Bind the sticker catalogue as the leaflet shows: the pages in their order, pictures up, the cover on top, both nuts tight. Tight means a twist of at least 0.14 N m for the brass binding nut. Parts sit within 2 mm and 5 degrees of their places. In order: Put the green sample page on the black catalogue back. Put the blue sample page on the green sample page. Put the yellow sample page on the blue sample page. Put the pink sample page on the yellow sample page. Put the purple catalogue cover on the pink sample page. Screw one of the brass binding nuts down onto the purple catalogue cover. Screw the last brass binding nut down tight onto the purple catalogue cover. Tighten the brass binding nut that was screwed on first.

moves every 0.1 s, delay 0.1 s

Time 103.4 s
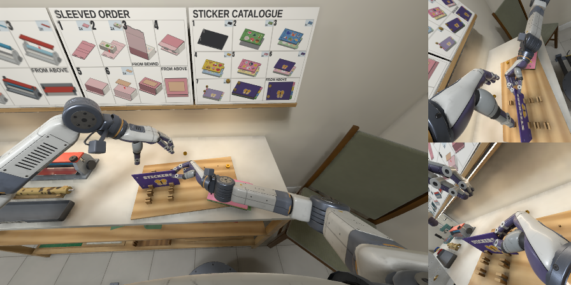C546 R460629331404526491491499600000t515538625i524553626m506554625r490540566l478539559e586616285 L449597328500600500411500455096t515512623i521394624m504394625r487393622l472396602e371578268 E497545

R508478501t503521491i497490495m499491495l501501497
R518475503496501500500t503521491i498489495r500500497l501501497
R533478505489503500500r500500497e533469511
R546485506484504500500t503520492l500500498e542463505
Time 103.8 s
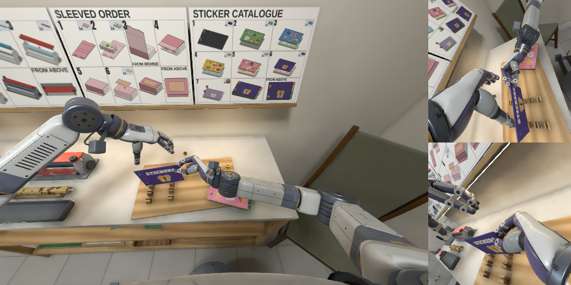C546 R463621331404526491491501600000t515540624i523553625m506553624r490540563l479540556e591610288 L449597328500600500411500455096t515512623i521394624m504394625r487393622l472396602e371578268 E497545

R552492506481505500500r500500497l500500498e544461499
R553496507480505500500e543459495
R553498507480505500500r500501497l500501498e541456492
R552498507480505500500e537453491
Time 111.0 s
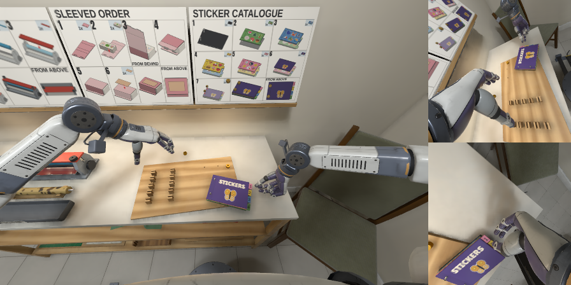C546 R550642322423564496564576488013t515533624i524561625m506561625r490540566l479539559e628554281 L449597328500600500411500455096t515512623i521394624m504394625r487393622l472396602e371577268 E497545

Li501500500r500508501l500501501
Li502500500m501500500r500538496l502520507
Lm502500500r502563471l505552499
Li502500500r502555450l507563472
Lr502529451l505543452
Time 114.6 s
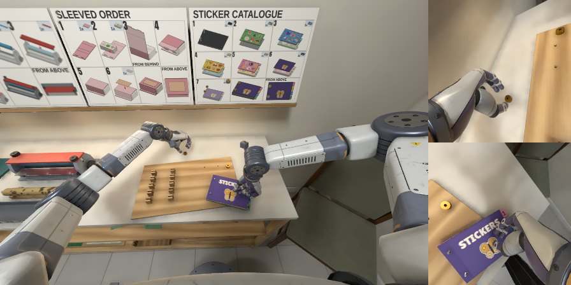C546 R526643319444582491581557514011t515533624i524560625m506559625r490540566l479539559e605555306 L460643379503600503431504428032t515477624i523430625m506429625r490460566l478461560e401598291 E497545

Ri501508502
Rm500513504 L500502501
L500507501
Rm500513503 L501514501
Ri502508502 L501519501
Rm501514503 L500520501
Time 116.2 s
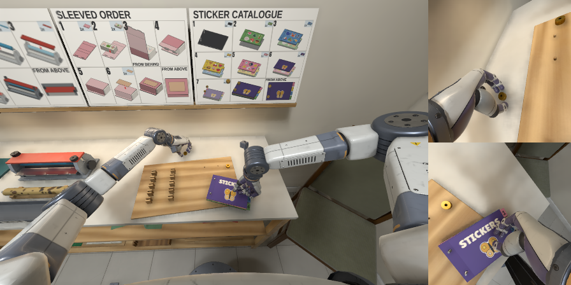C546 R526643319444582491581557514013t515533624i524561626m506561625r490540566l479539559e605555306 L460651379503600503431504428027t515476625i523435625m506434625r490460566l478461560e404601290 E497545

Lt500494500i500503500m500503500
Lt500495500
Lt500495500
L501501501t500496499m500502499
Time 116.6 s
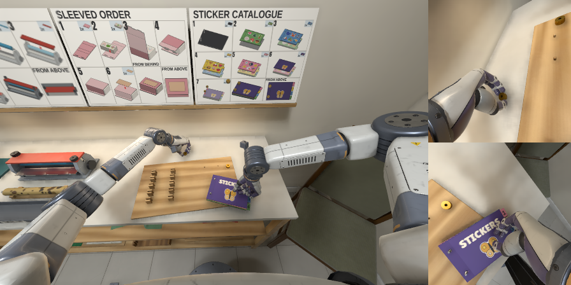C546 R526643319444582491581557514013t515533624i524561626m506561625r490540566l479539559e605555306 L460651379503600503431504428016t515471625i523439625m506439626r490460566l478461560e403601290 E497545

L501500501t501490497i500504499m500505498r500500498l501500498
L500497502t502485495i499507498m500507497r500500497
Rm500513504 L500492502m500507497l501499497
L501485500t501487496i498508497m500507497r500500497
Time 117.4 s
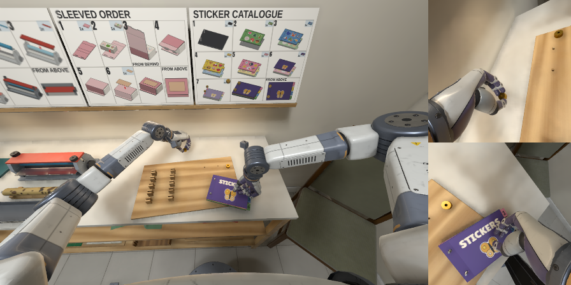C546 R526643319444582491581557514013t515533624i524561625m506561626r490540566l479539559e605554306 L463640376502600503434504425012t515468624i523441625m506441625r490460561l479460555e401598290 E497545

L531488467500489500500
L534497464499488500500t501488497i499506498r500499497l500499498
Ri501507502 L536501463499487500500t501489497l500499498
L536501464499487500500t501490497i499505498m500505498
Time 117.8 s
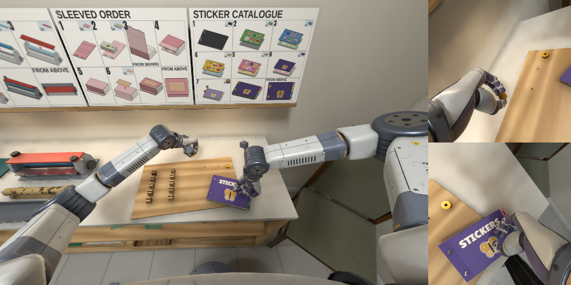C546 R526643319444582491581557514013t515533624i524561625m506561625r490540566l479539559e605555306 L475635362502600504447504416012t515468624i524441625m506441625r490459558l479460553e400601286 E497545

L536501463500487500500t501491497r500499499l500499499
L535500464500488500500t501492498i499504499m500504498r500499499l500499499
L536501463499488500500
Ri501507502 L533502467499489500500t501490498r499499499
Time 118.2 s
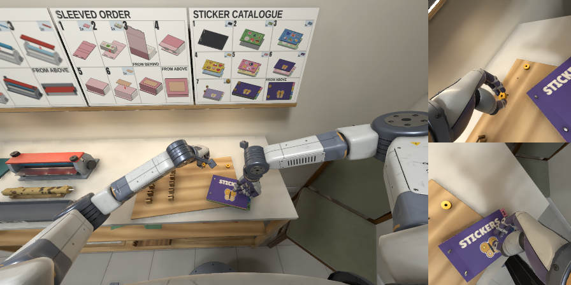C546 R526643319444582491581557514013t515533624i524561625m506561625r490540566l479539559e605555306 L490635346502600505463505407013t515468624i524441625m506441625r490458557l478459551e407609284 E497545

L529506471499490500500i499505498r499499499e527514499
L521510480499492500500e520511498
Ri500507502 L513513489500495501500t501492498i499504499
Rm501513504 L506512496t501493498i499503499m500503499
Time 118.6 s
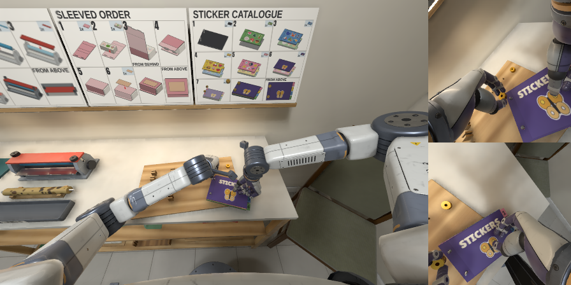C546 R526643319444582491581557514013t515533624i524561625m506561625r490540566l479539559e605554306 L500637335501600504476504403012t515468625i524441625m506441625r490458556l478458551e418616283 E497545

L502507500t501494498r500500501
Ri501507502 Lt500495498l501500501
Lr500500502
Rm501512503 Lt500493498i499504499
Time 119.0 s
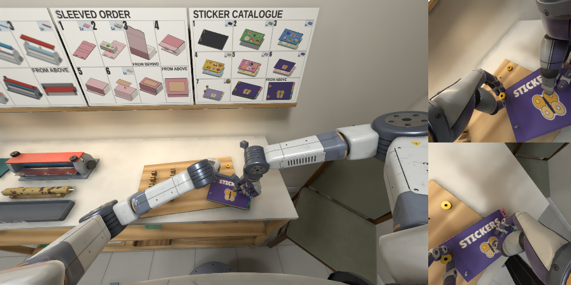C546 R526643319444582491581557514013t515533624i523561626m506561626r490540566l479539559e605554306 L501639334500600504477504403013t515469624i524440625m506441625r490458557l478458551e420617282 E497545

Lt501489497i499505498m499505498
L500503502t501487497i499506498r500499499
L500505502499500499500m500506498l500500499
L501507502r500499498
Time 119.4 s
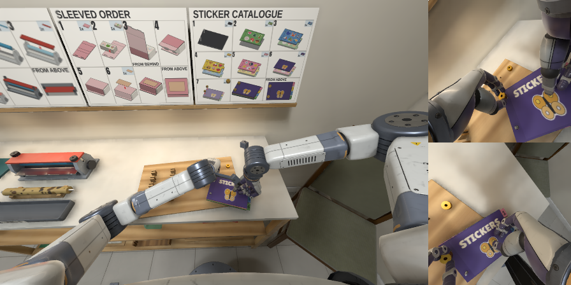C546 R526643319444582491581557514013t515533624i523561626m506561626r490540566l479539559e605554306 L501640334501600504477504403012t515468624i524441625m506441625r490457557l479458552e419617282 E497545

L501508502500500500500t501489497m500505498
L501508501t501491498i499505499
L500507501t501493498i499504499m500504498
Lt500494498m500503498
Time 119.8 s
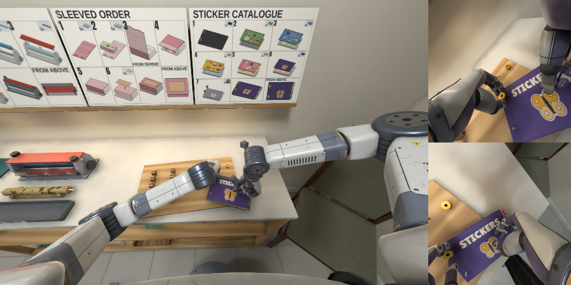C546 R526643319444582491581557514013t515533624i523561626m506561626r490540566l479539559e605554306 L501643334501600504477504403012t515468624i524440625m506441625r490457556l478458551e419618281 E497545

Ri502507501m501512503 Lt500495499i499503499m500502499r500501501l500500501
Lt500496499
Lt500494499i499504499m500503499r500501502l501501502
L500502501t500493498r500500501l501500501
L500502501500504500500t501490497i499506498m500505498r500499500l501500500
Ri501507502 L500502501500510500500r500499498
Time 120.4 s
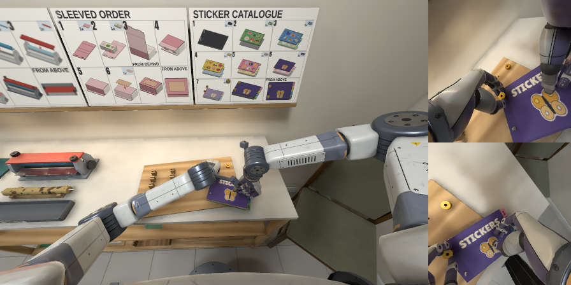C546 R526643319444583491581556514013t515533624i524561625m507560625r490540566l479539559e605554306 L501643334501600504476504403013t515468624i524440625m506441625r490458558l479459552e419618281 E497545

L500502501499524500500l500500499
L500502501499541500500t500490497i499506498
L500502501500551500500t500489497i499507498m500506498
L500502500500552500500
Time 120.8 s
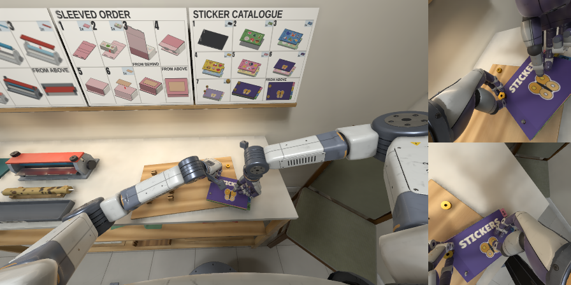C546 R526643319444583491581556514013t515533624i524561625m506561625r490540566l479539559e605554306 L501643334502600503438504422012t516468624i524440625m506441625r490457556l478459551e411613283 E497545

L500502501499551500500
Ri501507502 L500502501499549499500
L500502501499549499500t501490497i498506498e507475524
Rm500512503 L500502501499551499500m500505498
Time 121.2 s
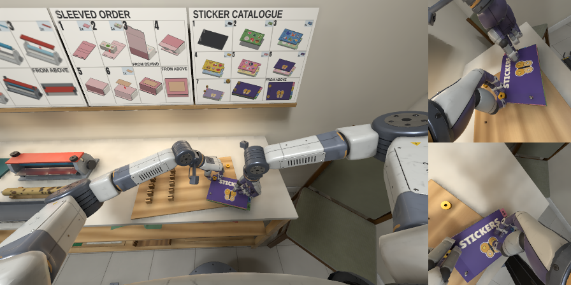C546 R526643319444582491581557514013t515533624i524561625m506561625r490540566l479539559e605554306 L501643334503600501402504483012t515467624i524441625m506441625r490457556l478459551e404600291 E497545

L501502501499553500500t501491497
L501502501499554500500i499506498
L501502501499555500500
L501501500499557500500t501488497i499507498m500505498e551481526
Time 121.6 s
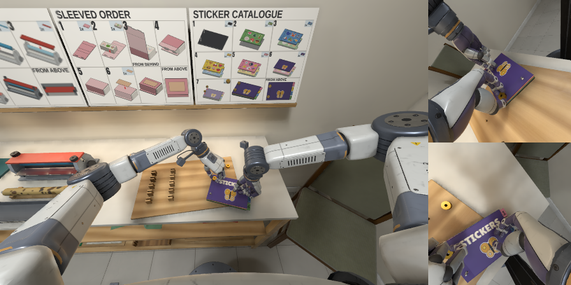C546 R526643319444582491581557514013t515533624i524561625m506561625r490540566l479539559e605554306 L501643334503600498417504556012t515468624i524441625m506441625r490457556l478459551e416594301 E497545

L501501500500556500500t501487496i499507497m500506497
L501501501500556501500t501486496m500506498
L501501500500555501500m500505498e553477514
L501501500500548501500e543475511
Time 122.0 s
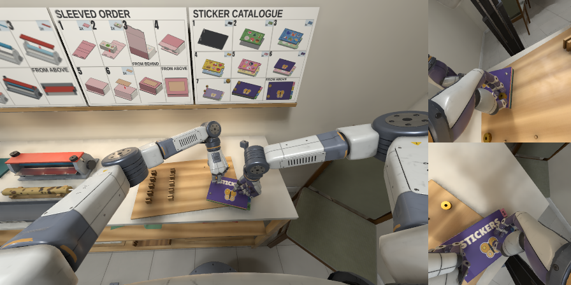C546 R526642319444582491581557514012t515533624i523560625m506560625r490540566l479539559e605554306 L501643334502600496482504598012t516468624i524442625m506442625r490457556l478459551e437587310 E497545

L500501501500539501500
L500501501500523501500
Ri502508501 L500501501500509501500
hold
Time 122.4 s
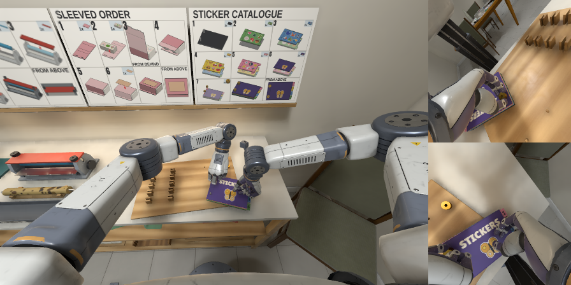C546 R526643319444582491581557514012t515533624i523560625m506560625r490540566l479539559e605554306 L501643334500600496528504596012t516468624i524442625m506442625r490457556l478459551e450580313 E497545

Lt500485496i498507498m500505498
Rm501513504
L500501501500499501500t500492498i499504499m500503499
Ri501507502 L500501501500498501500t500499500i500501500m500501500
L500501501500497500500t500502500i500498500m500498500
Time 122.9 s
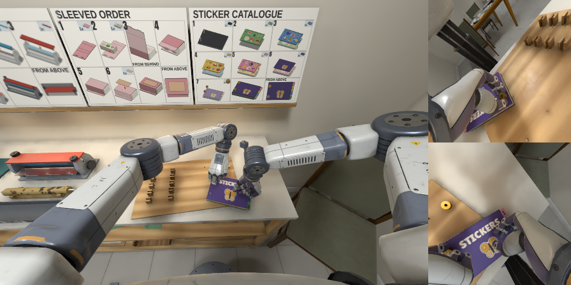C546 R526643319444583491581556514013t515533624i524561625m506561625r490540566l479539559e605554306 L501643334499600496528504596012t516469624i524441625m506442625r490457556l478459551e451580313 E497545

L500501502500496500500t500504500i500496500m500496500
L500501503499493500500t500505500i500494500m500492500r500501502l500500502
L500499502499488500500t500505500i500493500m500492500
L500499501500477500500t500502500i500495500r500502506l501502505
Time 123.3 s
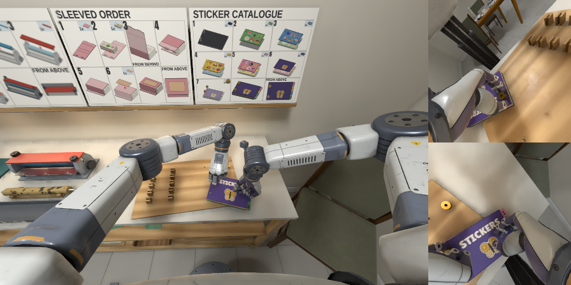C546 R526643319444582491581557514013t515533624i524561625m506561626r490540566l479539559e605554306 L501643335499600496520504598022t515473625i524436625m506436625r490458557l478459552e450580312 E497545

L500500501500461500500m500498500r500501504l500501504e465507497
Rm501512503 L499501501500449500500t500499500l501502505
Ri500506502 L499500501500444499500r500500502l500501504
L499500501500443499500r500500502e440513483
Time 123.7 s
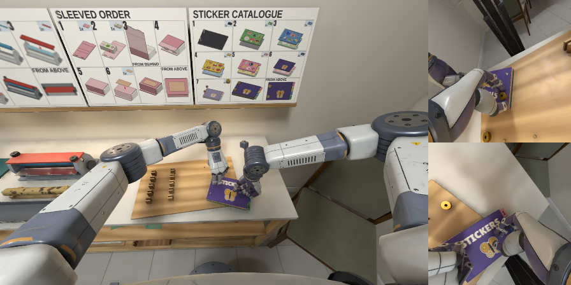C546 R526643319444582491581557514013t515533624i524561625m506561625r490540566l479539559e605554306 L501643334501600497462503592027t515474625i524433625m506432625r490459562l478461557e437583311 E497545

L499500501500444499500r500500502
L500500500500446499500r500500502
L501500499500449499500e455503479
Ri501507502 L501500500500451499500
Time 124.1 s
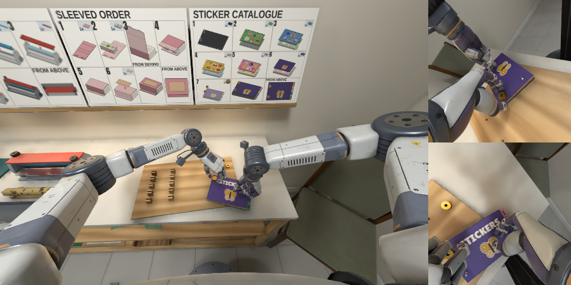C546 R526643319444582491581557514013t515533624i523561625m506561625r490540566l479539559e605554306 L501643334503600499407503537026t515474625i524433625m506432625r490459565l478461560e414588303 E497545

L501501500500454499500r500501501e473507481
L501501499500455499500e484526475
L502500499501454500500e496542470
L501501500501453500500e506542473
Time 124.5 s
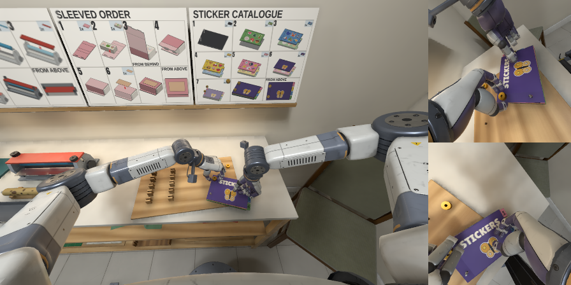C546 R526643319444582491581557514013t515533624i523560626m506561625r490540566l479539559e605554306 L501643334503600500404503471026t515474625i524433625m506432625r490460566l478461560e402592295 E497545

L502501502501450500500
L502500502501447500500
L502500502501449500500
Ri502507501 L502501501501461501500
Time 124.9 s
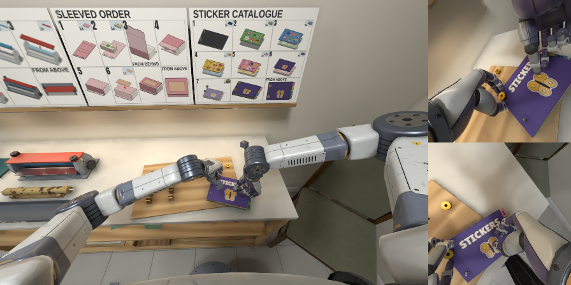C546 R526643319444582491581557514013t515533624i523560626m506561625r490540566l479539559e605554306 L501643334503600503448504415026t515474625i524433625m506432625r490460566l478461560e408608286 E497545

L501502501500475501500
L501502501500488501500
hold
Ri501507502
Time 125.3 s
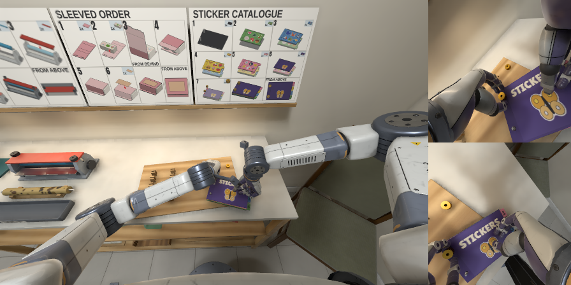C546 R526643319444583491581557514013t515533624i524561625m507560625r490540566l479539559e605554306 L501643334502600504477504403026t515474625i524433625m506432625r490460566l478461560e417615283 E497545

hold
Lt500497500i500501500m500502500
L500502501500499500500t500494500i500504500m500504500
Rm500512503 L500502501499497501500m500504500
L500502501499497501500t500495500i500504500m500504500
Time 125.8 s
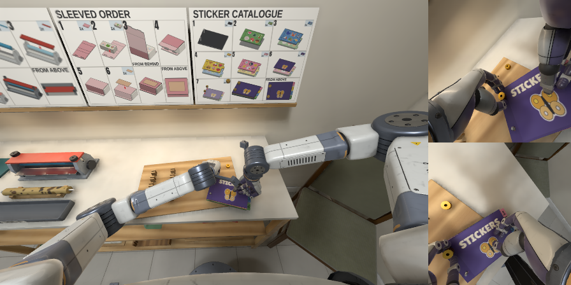C546 R526643319444583491581556514013t515533624i524561625m506561625r490540566l479539559e605554306 L501643334501600504478504403020t515470625i524435625m506435625r490460566l478461560e418616283 E497545

Lt499496500i500504500m500504500
Rm500512504 L500501501500501500500t499500499i500504500m500504500
L500501501500503500500t500492497i499502499m500503499l501500499
L500501501500508500500t502482494i498506498m500507497r500500497l501499497
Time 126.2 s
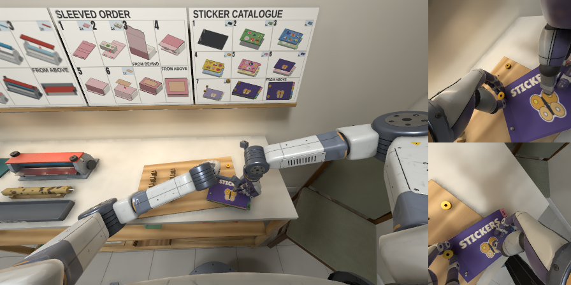C546 R526643319444583491581557514013t515533624i524561625m506561625r490540566l479539559e605554306 L501643334501600504479504402015t515468625i524439625m506438626r490460566l478461560e418616284 E497545

L500501501500514500500t502478492i498507497m500508495
L500500501500528500500t502483495i499506498m500507497r500500497
Rm500512503 L500500502499544500500i499507498m500508497r500500497l501500498e466471510
L500501502499551500500i499508498l500500498
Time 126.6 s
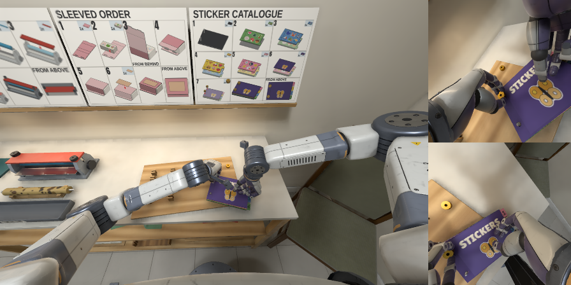C546 R526643319444583491581556514013t515533624i524561625m506561626r490540566l479539559e605554306 L501643334501600504458504409012t516465624i523439625m506438625r490460563l479460557e413613284 E497545

L500501502499550499500t501481493i499509497m500509496r500500497l500500498
L500501501499549499500t501480493r500500497l500500498
L501500502499547499500t501481493l500499498
L501500502499546499500t501482493i498507497r500499497l500499498e509479521
